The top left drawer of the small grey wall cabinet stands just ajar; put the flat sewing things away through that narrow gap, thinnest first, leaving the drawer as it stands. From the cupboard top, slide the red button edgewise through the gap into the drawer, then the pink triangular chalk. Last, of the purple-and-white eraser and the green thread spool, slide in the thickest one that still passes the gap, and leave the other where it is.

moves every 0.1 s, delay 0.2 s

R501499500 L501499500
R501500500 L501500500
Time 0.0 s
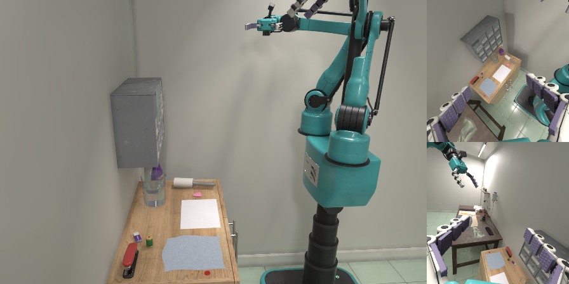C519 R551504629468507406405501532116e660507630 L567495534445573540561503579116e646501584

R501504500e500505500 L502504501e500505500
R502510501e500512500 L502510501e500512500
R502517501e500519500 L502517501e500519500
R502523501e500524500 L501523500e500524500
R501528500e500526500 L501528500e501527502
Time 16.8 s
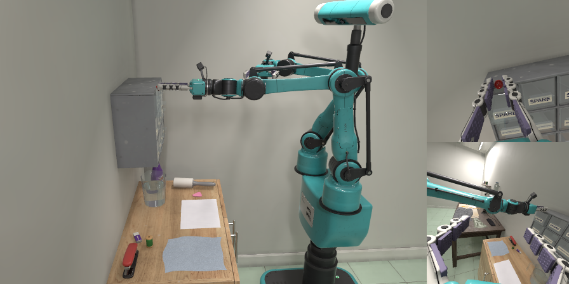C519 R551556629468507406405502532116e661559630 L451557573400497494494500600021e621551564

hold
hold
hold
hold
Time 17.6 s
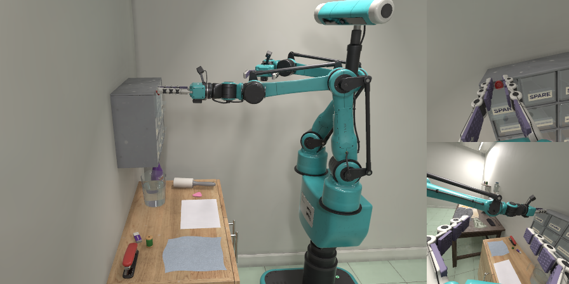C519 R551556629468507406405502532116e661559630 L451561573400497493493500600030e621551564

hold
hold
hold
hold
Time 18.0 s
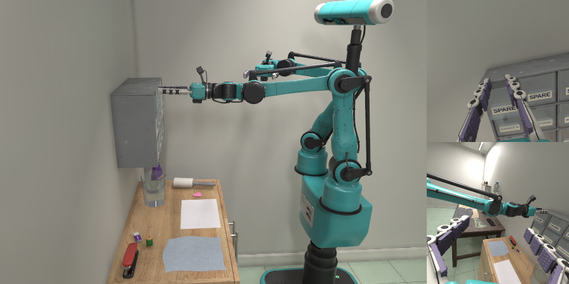C519 R551556629468507406405502532116e661559630 L451561573400497493493500600033e620551564

L510495501
L521494503499502500500
L535497509497506500500
L544505516495511499503
L540524523492516497500
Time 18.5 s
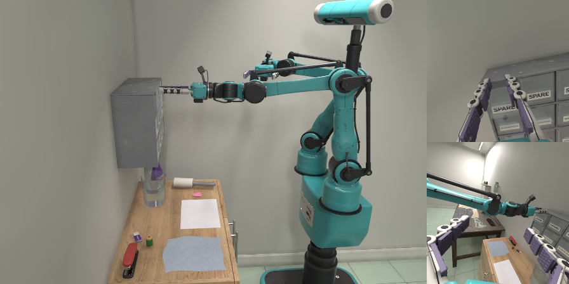C519 R551556629468507406405502532116e661559630 L453560574400497493493500600033e623551564

L530542527491518495506
L518556529490519494500
L511563529490519493503
L509565527490518492500
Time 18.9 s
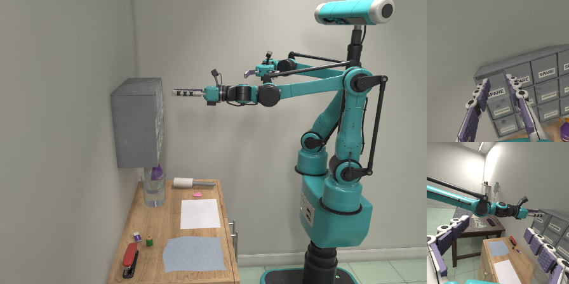C519 R552556629468507405405501532116e661559630 L466566580400499508508507599039e634550563

L509565525491517491503
L508565526491517489500
L508565526490517488503
L508565527490517487500
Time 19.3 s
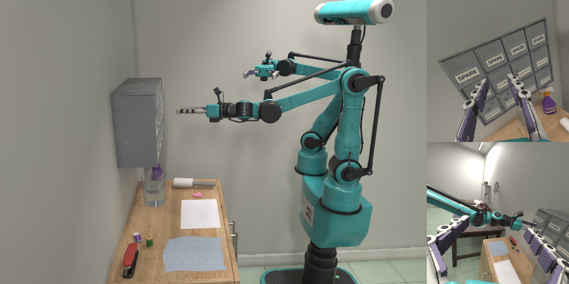C519 R551556629468507406405502532116e661559630 L469588590404508528529517594045e631550563

L508565527489517487500
L509565527489517486503
L509565526489517485506
L509565526489516484500
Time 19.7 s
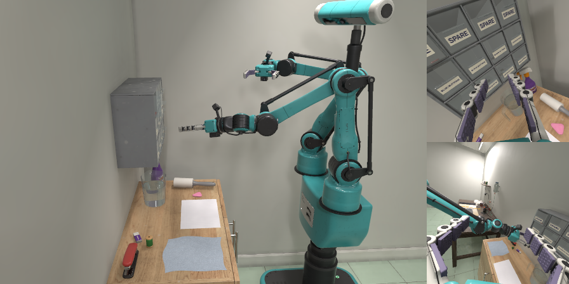C519 R551556629468507406405502532116e661559630 L471607598412522542546522586048e621551564

L509565526489516483500
L509564526489516483500
L508563525488516483505
L508561524488515483500
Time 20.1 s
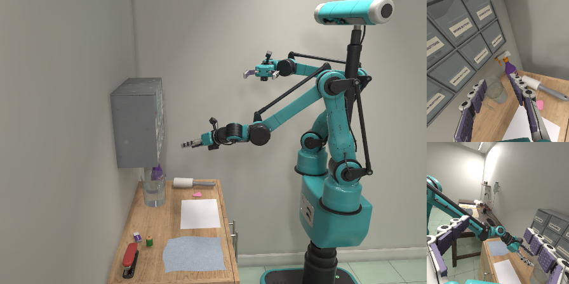C519 R551556629468507406405502532116e661559630 L474633608428543554567522571054e609554565

L508560524488515483503
L509559524488514484500
L509559523487514484500
L509559523487513484500
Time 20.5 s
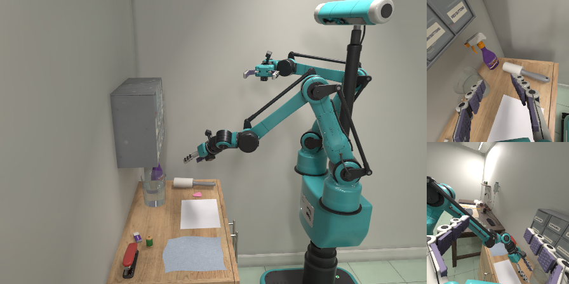C519 R551556629468507406405502532116e661559630 L477654616448562559582517555062e596559568

L508558522487513484504
L506556519488511486500
L505552515489509488500
L503543511492506491500
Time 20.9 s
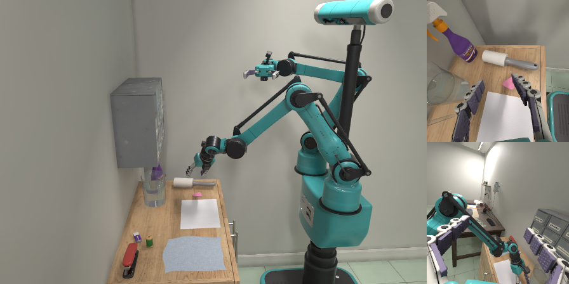C519 R551556629468507406405502532116e661559630 L479674624470578555591508540066e582568573

L502533507495504494500
L501519503
hold
hold
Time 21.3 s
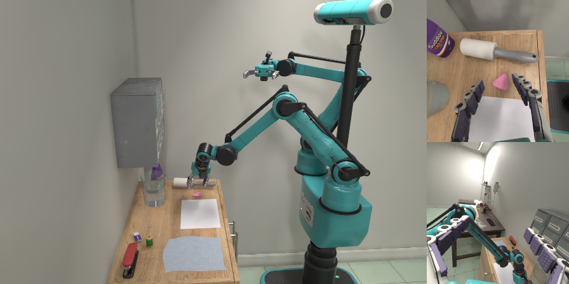C519 R551556629468507406405502532116e661559630 L480690628484586548595501531066e572578578

hold
hold
hold
hold
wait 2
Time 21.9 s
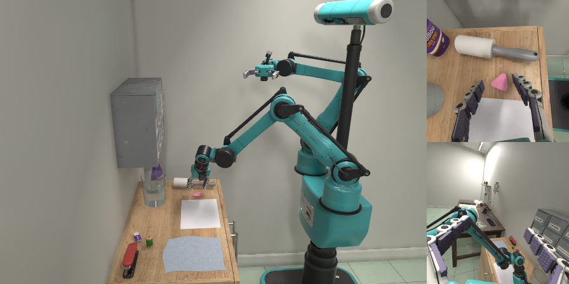C519 R551556629468507406405502532116e661559630 L480693629485587548595500530066e571579578

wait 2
L500504500500501500500
L500509501
L499514502500502500500
L500515502
L500514502
L501511501500501500500
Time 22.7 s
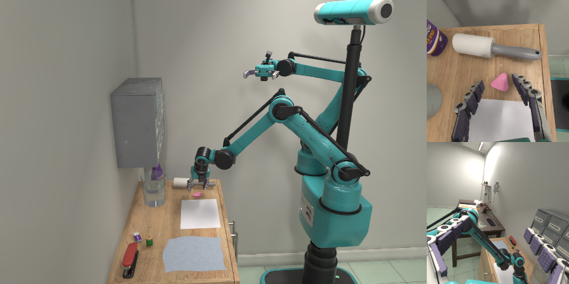C519 R551556629468507406405502532116e661559630 L480696629485587548596500530066e569581579

L501506501
hold
hold
hold
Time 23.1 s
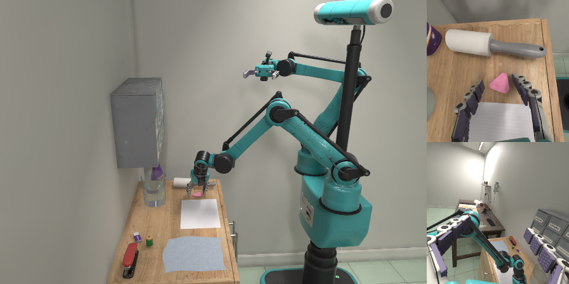C519 R551556629468507406405502532116e661559630 L480700630486587548596500528066e567584579

hold
L500499499500500501473
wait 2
L501498499
hold
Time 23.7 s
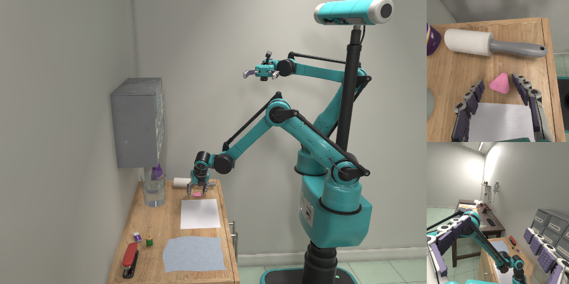C519 R551556629468507406405502532116e661559630 L479700630486587548596500528066e567584580

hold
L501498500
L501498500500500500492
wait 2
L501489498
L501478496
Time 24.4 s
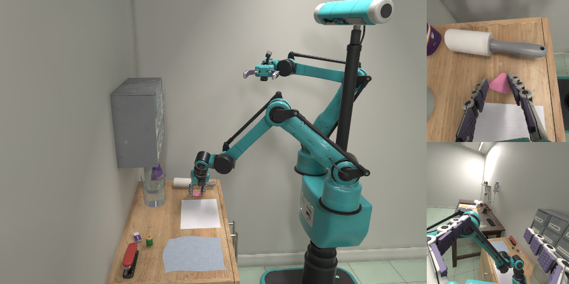C519 R551556629468507406405502532116e661559630 L479700630486587548596500528046e567584580

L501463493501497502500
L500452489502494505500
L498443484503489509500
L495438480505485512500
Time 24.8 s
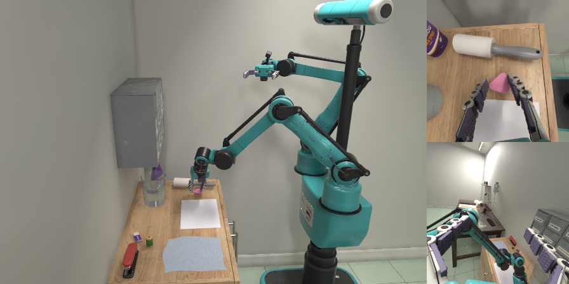C519 R551556629468507405405502532116e661559630 L479695629485587548596501529047e569581579

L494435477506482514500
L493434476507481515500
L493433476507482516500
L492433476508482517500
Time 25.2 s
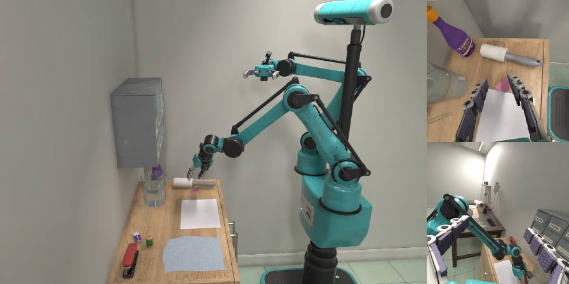C519 R551556629468507405405502532116e661559630 L478676623469582548590509543047e582568574

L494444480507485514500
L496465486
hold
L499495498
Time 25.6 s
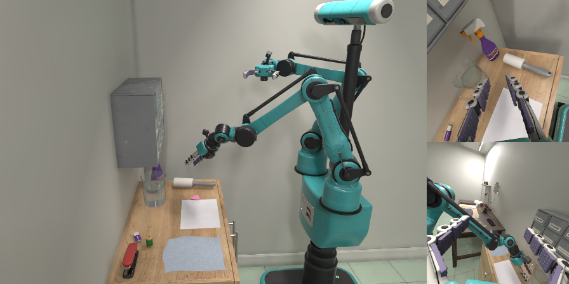C519 R552556629468507405405502532116e661559630 L475653615444570546576520562038e598559570

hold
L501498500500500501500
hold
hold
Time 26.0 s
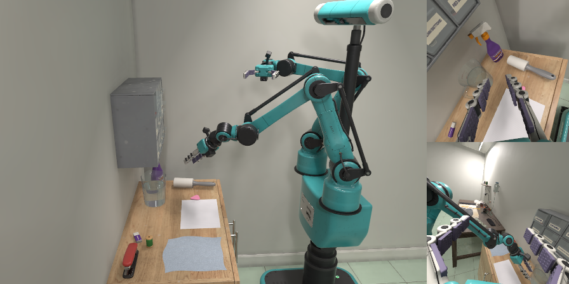C519 R551556629468507405405502532116e661559630 L475651614442568545574521564038e600557569

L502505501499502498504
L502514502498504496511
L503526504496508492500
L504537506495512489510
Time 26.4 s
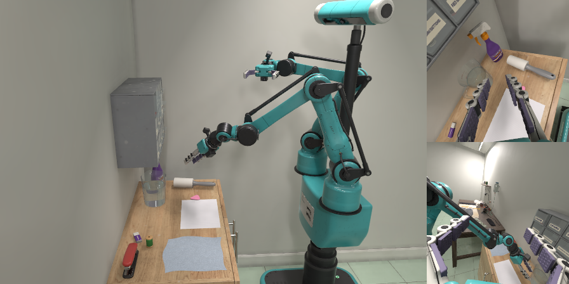C519 R551556629468507406405502532116e661559630 L475652614443569545575521563040e600558569

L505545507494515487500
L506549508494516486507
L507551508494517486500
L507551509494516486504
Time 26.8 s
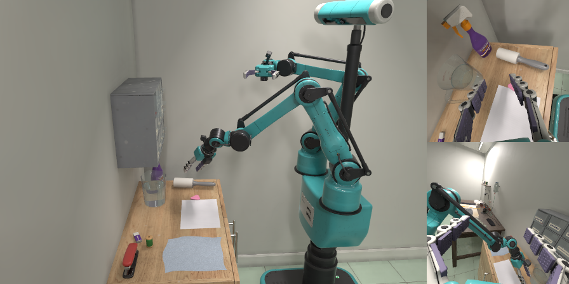C519 R551556629468507406405502532116e661559630 L476663616455576547583516553056e591562570

L505551508495515488500
L503548507496512490500
L502540505498508493500
L502530504499505496500
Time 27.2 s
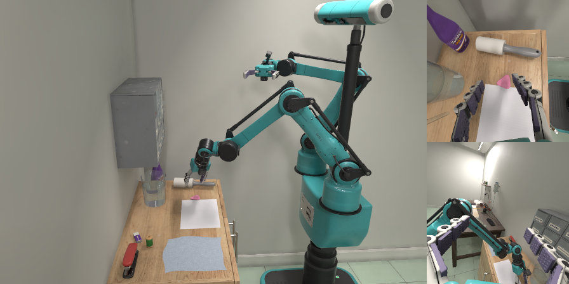C519 R551556629468507406405502532116e661559630 L477680619476584548593505536066e578572573

L501517502
L501507501
hold
hold
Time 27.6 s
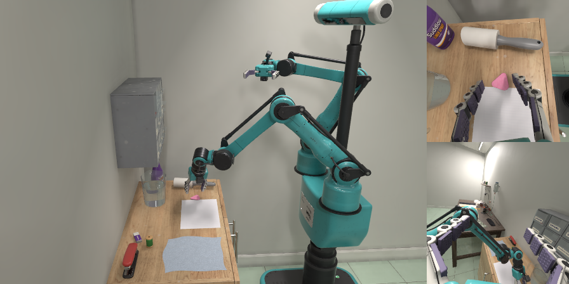C519 R551556629468507406405502532116e661559630 L478693621486586548596500529066e570580575

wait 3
L501503500
L501509501
L501514502500499500500
L501515503
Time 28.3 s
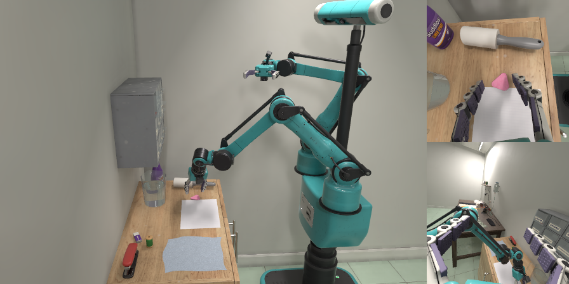C519 R551556629468507406405502532116e661559630 L477693621486586548596500529066e569580575

L501514502
L500511501
L500506500
hold
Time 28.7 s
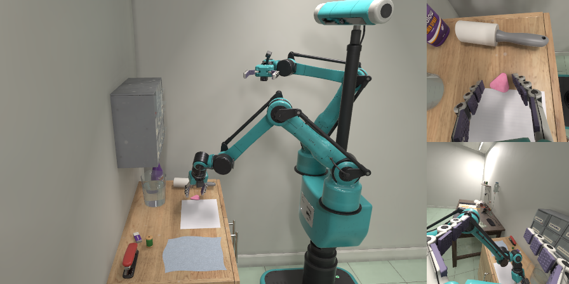C519 R551556629468507406405502532116e661559630 L478698622485586548596500529066e567583576

hold
hold
hold
L501498500499500500473
hold
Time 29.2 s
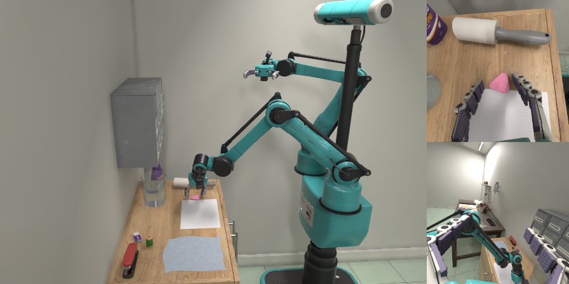C519 R551556629468507406405502532116e661559630 L477700622485586548596500529066e566584576

hold
hold
hold
L501489498
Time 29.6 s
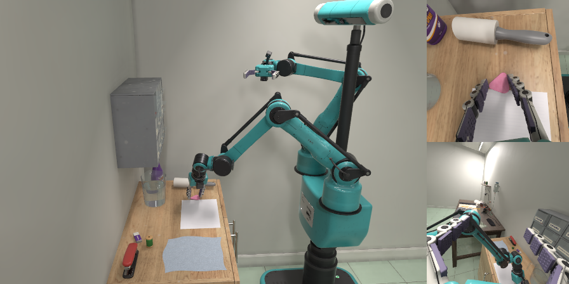C519 R551556629468507406405502532116e661559630 L477700622485587547596500529046e566584576

L501479496500499501492
L501464493501497502500
L500453490502494505500
L498443486503489508500
L496438483504485512500
